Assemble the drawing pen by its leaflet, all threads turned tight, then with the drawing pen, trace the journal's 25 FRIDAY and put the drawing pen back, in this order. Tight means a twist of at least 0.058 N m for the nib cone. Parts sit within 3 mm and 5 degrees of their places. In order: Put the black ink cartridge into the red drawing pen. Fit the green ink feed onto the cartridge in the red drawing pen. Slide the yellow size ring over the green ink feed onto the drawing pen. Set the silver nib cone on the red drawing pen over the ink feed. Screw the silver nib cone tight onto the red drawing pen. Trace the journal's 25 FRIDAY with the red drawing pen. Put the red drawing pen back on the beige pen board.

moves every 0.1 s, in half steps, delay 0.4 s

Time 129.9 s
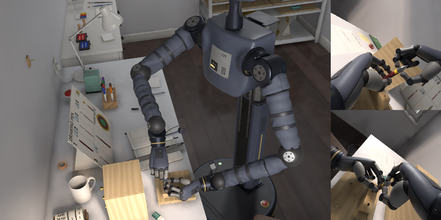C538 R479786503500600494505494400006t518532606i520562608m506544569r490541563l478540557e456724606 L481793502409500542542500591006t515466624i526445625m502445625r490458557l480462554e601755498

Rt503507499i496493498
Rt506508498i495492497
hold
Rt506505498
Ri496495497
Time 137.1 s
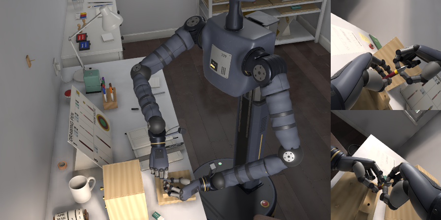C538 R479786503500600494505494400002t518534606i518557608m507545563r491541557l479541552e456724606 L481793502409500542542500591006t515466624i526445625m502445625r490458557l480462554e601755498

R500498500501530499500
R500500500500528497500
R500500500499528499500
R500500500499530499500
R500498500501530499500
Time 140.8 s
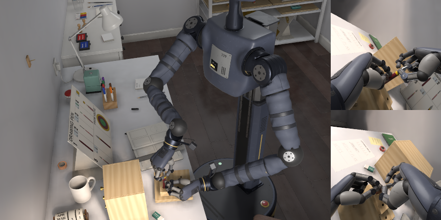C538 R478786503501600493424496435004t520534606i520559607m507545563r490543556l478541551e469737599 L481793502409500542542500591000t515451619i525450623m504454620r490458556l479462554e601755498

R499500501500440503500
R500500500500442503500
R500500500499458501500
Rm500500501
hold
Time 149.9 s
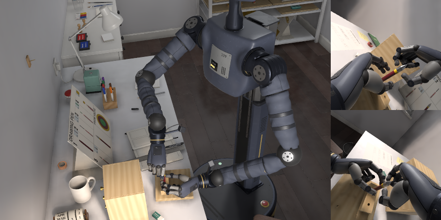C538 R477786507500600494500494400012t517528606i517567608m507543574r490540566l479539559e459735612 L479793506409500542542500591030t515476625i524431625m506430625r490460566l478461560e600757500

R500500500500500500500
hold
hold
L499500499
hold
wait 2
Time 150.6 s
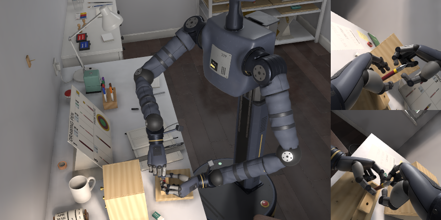C538 R477786507500600494505494400013t517527606i517567608m507543574r490540566l479539559e458733612 L479793506409500542542500591030t515476625i524431625m506430625r490460566l478461560e600757500

Lt500494500i500505500m500505500
hold
Li500505500
Lt500495500i500505500m500505500
Lt500495500i500505500
Lt500495500i500506500m500505500
Lt500495500i500506500m500505500
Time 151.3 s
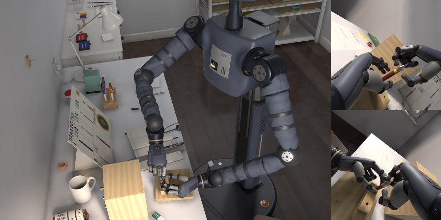C538 R477786507500600494505494400013t517527606i517567608m507543574r490540566l479539559e458733612 L479793506409500542542500591021t515471625i524435625m506435625r490460566l478461560e600757500

Lt499499500i500504500m500505500
Li499500499m500505500
Lt500493498i499503499m500501499r500500499l501499499
Li499503499r500500497l501499498
Lt501492498l501500497
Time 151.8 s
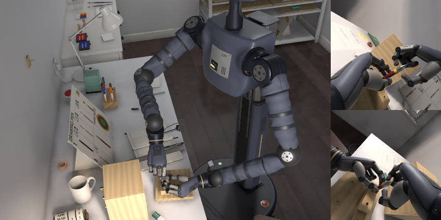C538 R477786507500600494505494400013t517527606i517567608m507543574r490540566l479539559e458733612 L479793506409500542542500591010t515466625i524442626m506441626r490460566l478461560e600757500

Li500504499m500502499r500500497l500500497
Lm500503499
hold
Lt501486495i498508497m500506497r500499499l500499499
Lt502475490i497513495m499511494r500499498
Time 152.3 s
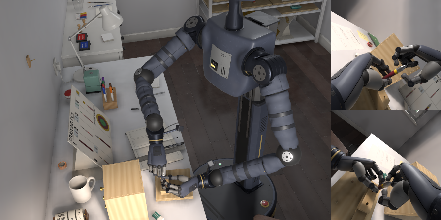C538 R477786507500600494505494400013t517527606i517567608m507543574r490540566l479539559e458733612 L479793506409500542542500591009t515465625i524442626m506441625r490460563l479461557e600757500

Lt504466483i496518492m499516491r500499497l501499498
Li496518492l501499498
Lt504467484r500499497l500499498
Lm499515492l500500498
Lr500499498l500500498
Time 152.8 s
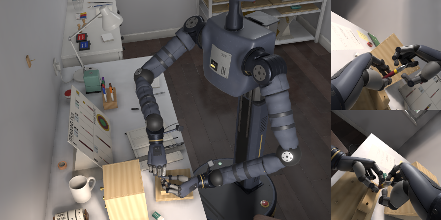C538 R477786507500600494505494400013t517527606i517567608m507543574r490540566l479539559e458733612 L479793506409500542542500591007t515464624i524442626m506442625r490459561l478460555e600757500

Ll502503501
hold
hold
Ll501501501
hold
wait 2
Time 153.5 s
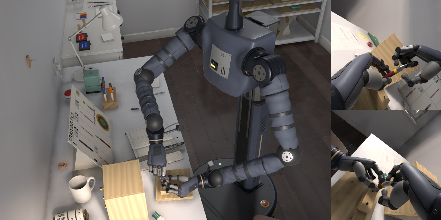C538 R477786507500600494505494400013t517527606i517567608m507543574r490540566l479539559e458733612 L479793506409500542542500591006t515463624i523442626m506442625r490458557l480462554e600757500

hold
hold
hold
R500498497
R501498496
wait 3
Rt500504500i500495500
hold
Ri501495500
Rt501503500i501495500
Ri500495500
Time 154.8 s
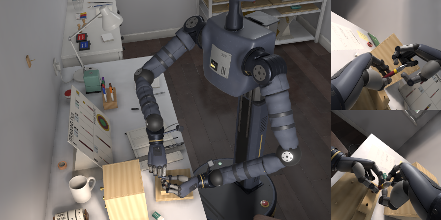C538 R477785506500600494505494400012t517528606i517566608m507543574r490540566l479539559e459733611 L479793506409500542542500591006t515463624i523442626m506442625r490458557l480462554e600757500

Rt500502500i500495500
Rt500503500i500501500
Rt500499500i500499499
Rt500501499i501497498r500500499l500500499
Rt500503498i501494497m500500497r500500497l500500497
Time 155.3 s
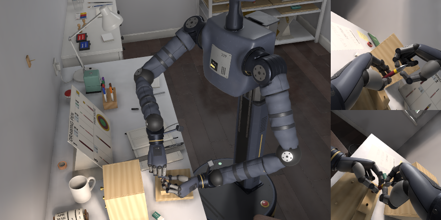C538 R477785506500600494505494400003t518533606i518558608m507543574r490540566l479539559e459733611 L479793506409500542542500591006t515463624i523443626m506442625r490458557l480462554e600757500

Ri501495498l501500497
Rm500500497r500500497
Ri501495498m500500497r500500497l501501498 L501500499
Rm500500497l501500498
Rt500501500i500497499m500500497r500500497l500500498
Rm500500497r500501498l500501498
Rm500500499l500501499
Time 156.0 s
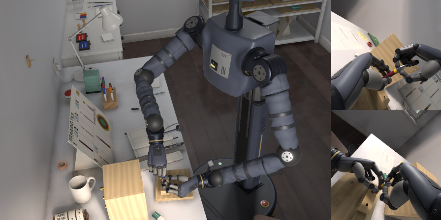C538 R477785506500600494505494400002t518534606i519558608m507544571r490540563l479539556e459733611 L479793506409500542542500591006t515463624i523443626m506442625r490458557l480462554e600757500

Rt500501499
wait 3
Ri501496498r500501500
hold
hold
Rm500501499
Rt500502499r499501499
Rl500500499
Rm500500499
Rr500500499
Rt501503498i501498498m500500501r500500501l500500501
Rt500498500i500504500m500500503r500499502l500500502
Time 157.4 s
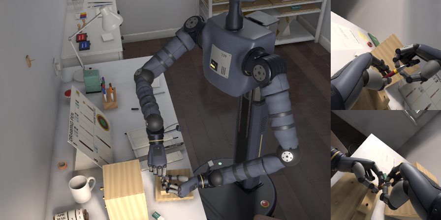C538 R477785506500600494505494400002t518534606i519558608m507544566r490542558l478540553e459733611 L479793506409500542542500591006t515463624i523443626m506442625r490458557l480462554e600757500

Rt499498500i501505500m500500504r500499503l501500503
Rt496498500i504503500r500500503
Rt492500500i507499500m500500502l501500502
Rt490502500i508497500m500500502r500500502
Ri505496500m500500502l500499502
Rt498504500i501495500r500500502
Rt504507499i497493498m500500501
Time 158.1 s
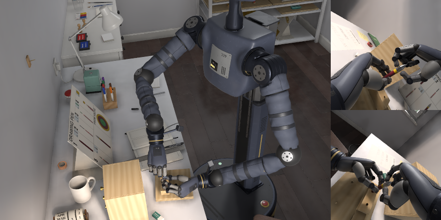C538 R477785506500600494505494400006t514532606i523562608m507544570r490542562l479540556e459733611 L479793506409500542542500591006t515463624i523443626m506442625r490458557l480462554e600757500

Rt506509498i495492497
Rt506505499m500500501
hold
Rt506504498r500500501l500500501
Ri497495497
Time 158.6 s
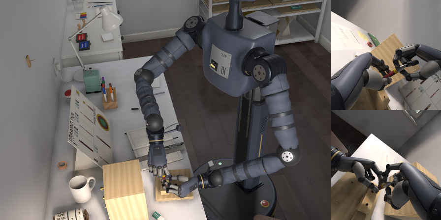C538 R477785506500600494505494400000t510537606i526555608m507544572r490542564l479539558e459733611 L479793506409500542542500591006t515463624i523442626m506442625r490458557l480462554e600757500

Rt505504497i496495497
Rt505505497
Rt505505497m500500501
Rt505505497i498494496
Ri498494496
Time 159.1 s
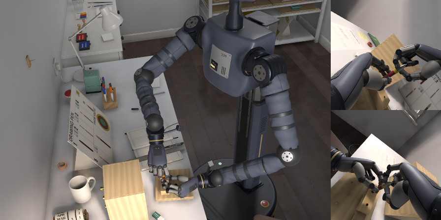C538 R477785506501600494505494400000t513536607i524556608m507544572r490542565l478539559e458733611 L479793506409500542542500591006t515463624i523442626m506442625r490458557l480462554e600757500

Rt501498500i499501499
Rt499497500i500504499
R497500500i501504499
Rt497498500i502502500
Rt495500500i505500500
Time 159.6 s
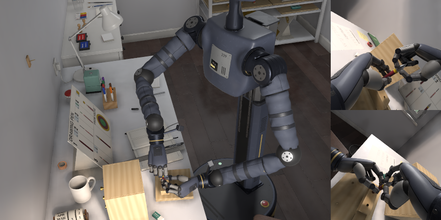C538 R477785506501600494506494400001t517535606i521558609m507544573r490542565l478539559e459733611 L479793506409500542542500591006t515463624i523442626m506442625r490458557l480462554e600757500

Rt493501500i506498500
Rt493502500i505497500
Rt497503499i501496499
Rt502505499i498493499
Rt506508498i496492497
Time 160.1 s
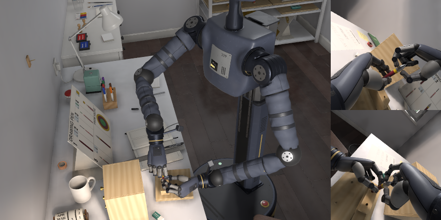C538 R477785506500600494505494400005t511533606i526561608m507544573r490542565l478539559e459733611 L479793506409500542542500591006t515463624i523442626m506442625r490458557l480462554e600757500

Rt507506499i496493498
hold
hold
hold
Ri496495497
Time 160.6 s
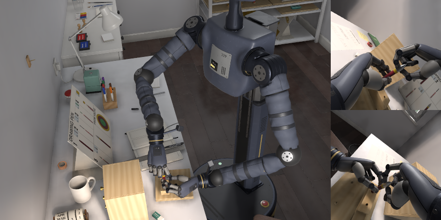C538 R477785506500600494505494400000t510537606i527555608m507544573r490542565l478539559e458733611 L479793506409500542542500591006t515463624i523442626m506442625r490458557l480462554e600757500

hold
hold
Rt504505497
hold
hold
Rt501502498i500497497
